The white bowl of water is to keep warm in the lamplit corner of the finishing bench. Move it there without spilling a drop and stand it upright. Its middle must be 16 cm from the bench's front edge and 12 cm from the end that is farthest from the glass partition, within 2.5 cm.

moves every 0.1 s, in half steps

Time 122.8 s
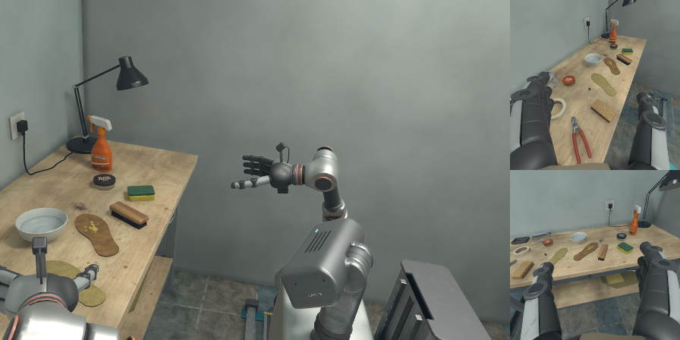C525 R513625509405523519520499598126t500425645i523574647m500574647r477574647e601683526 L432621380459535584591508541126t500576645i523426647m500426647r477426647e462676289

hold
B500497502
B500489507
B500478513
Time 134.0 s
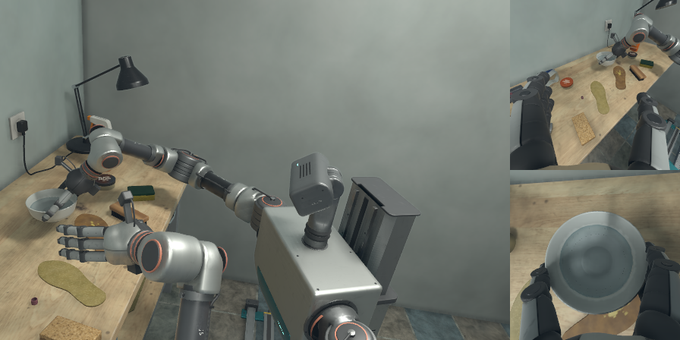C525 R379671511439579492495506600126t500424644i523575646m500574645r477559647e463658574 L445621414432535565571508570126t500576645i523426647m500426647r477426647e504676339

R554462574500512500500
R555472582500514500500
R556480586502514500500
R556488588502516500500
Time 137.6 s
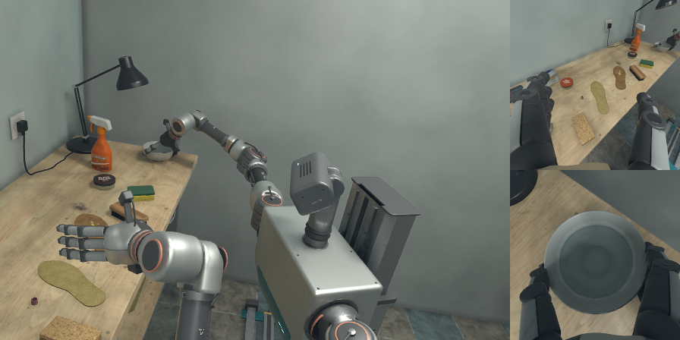C525 R423686665455579542573506568126t500423644i523574646m500574645r477558648e525660612 L445621414432535565571508570126t500576645i523426647m500426647r477426647e504676339

R500500500t500518506i500485504m500495502r500481501
Rt500508503i500493502m500498501r500492501
Rt500499500i500501500m500501500r500501500
Rm500501500
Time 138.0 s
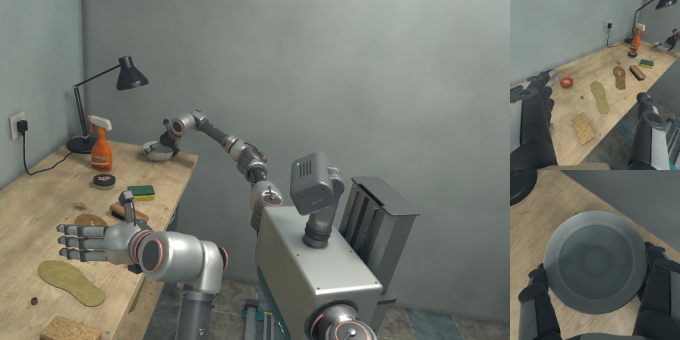C525 R423686665455579542573506568126t500420642i523576645m500576645r477559648e525660612 L445621414432535565571508570126t500576645i523426647m500426647r477426647e504676339

Rt500499500i500502499m500502500r500502500
Ri500501499m500502500r500502500
Rt500498499i500503498m500503499r500504500
Rt500494496i500509495m500507496r500515498
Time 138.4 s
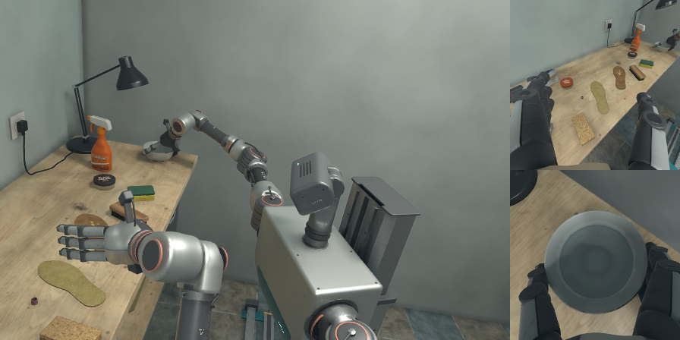C525 R423686665455579542573506568126t500418642i523578644m500580644r477563648e525660612 L445621414432535565571508570126t500576645i523426647m500426647r477426647e504676339

Rt500493494m500507495r500520494
Rt500496497i500504498m500505496
Rt500500501i500499500m500500499r500509496
Rt500502502i500498501m500498501r500504498
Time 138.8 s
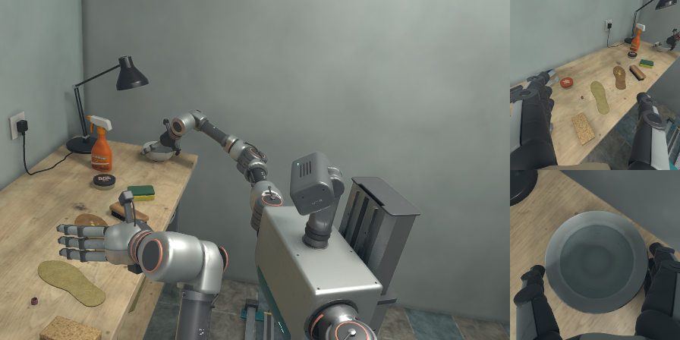C525 R423686665455579542573506568126t500414639i523583641m500584640r477581642e525660612 L445621414432535565571508570126t500576645i523426647m500426647r477426647e504676339

Rt500503502i500498501m500497502
R504496496t500497497i500504497m500503498r500506496
R507488491t500490492i500510493m500510493r500511492
R515474486t500489492i500511493m500511493r500511493
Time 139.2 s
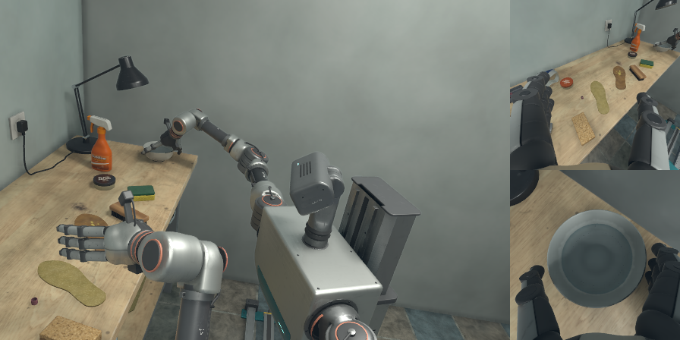C525 R424684664455579542573505568126t500411636i523588638m500588638r477588638e525660612 L445621414432535565571508570126t500576645i523426647m500426647r477426647e504676339

R522462481r500508495
R529446473e520506502
R534432466m500501499
R534428466
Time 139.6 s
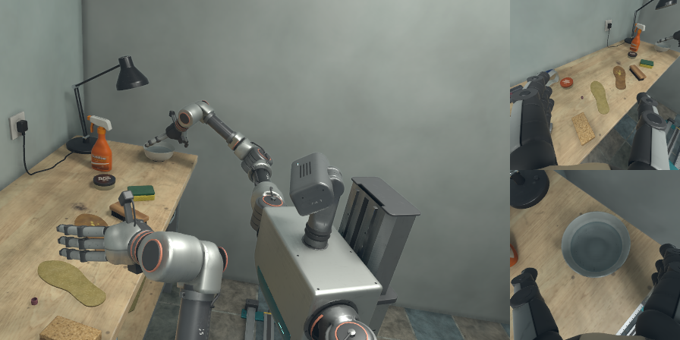C525 R431672657455578542573506568126t500405632i523594634m500594634r477593634e530660612 L445621414432535565571508570126t500576645i523426647m500426647r477426647e504676339

R531432470
R524446477
R516464484
R507482491
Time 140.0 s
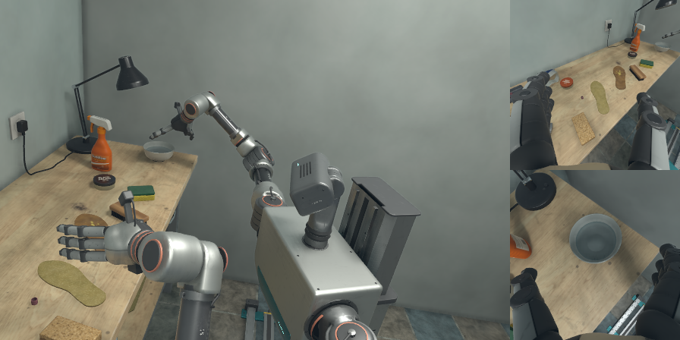C525 R436661653455579542573506568126t500405632i523594634m500594634r477593634e531659612 L445621414432535565571508570126t500576645i523426647m500426647r477426647e504676339

R502494498
hold
R500500500
hold
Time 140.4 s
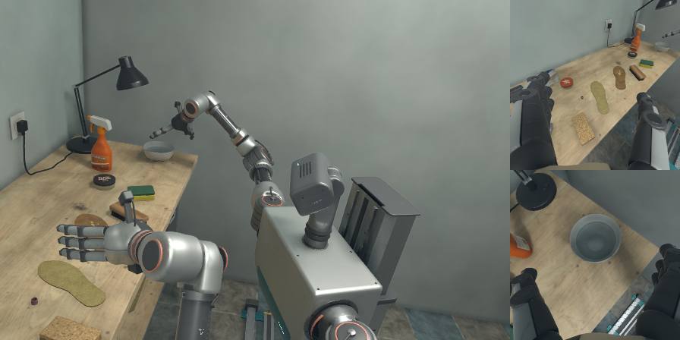C525 R436661653455579542573506568126t500405632i523594634m500594634r477593634e531659612 L445621414432535565571508570126t500576645i523426647m500426647r477426647e504676339

hold
hold
hold
hold
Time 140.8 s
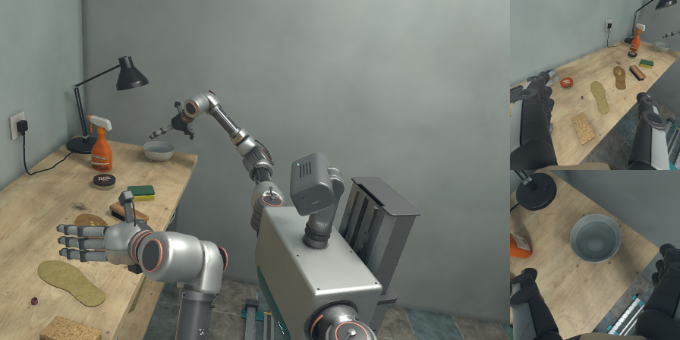C525 R436661653455579542573505568126t500405632i523594634m500594634r477593634e531659612 L445621414432535565571508570126t500576645i523426647m500426647r477426647e504676339

hold
hold
hold
hold
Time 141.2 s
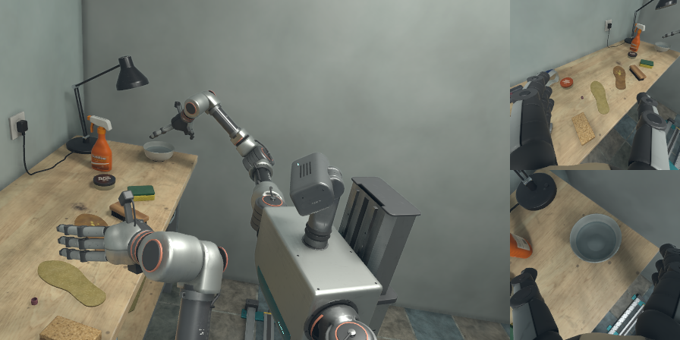C525 R436661653455579542573505568126t500405632i523594634m500594634r477593634e531659612 L445621414432535565571508570126t500576645i523426647m500426647r477426647e504676339

hold
hold
hold
hold
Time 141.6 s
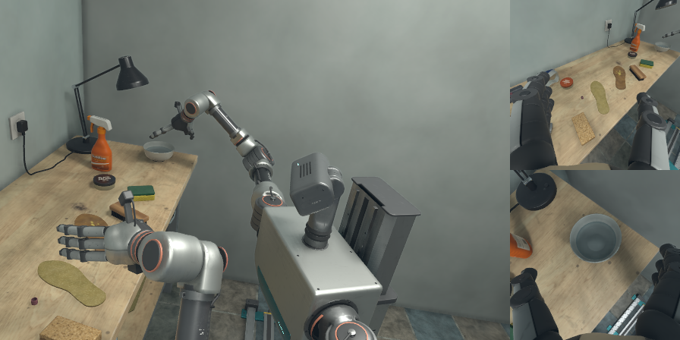C525 R436661653455579542573505568126t500405632i523594634m500594634r477593634e531659612 L445621414432535565571508570126t500576645i523426647m500426647r477426647e504676339

done
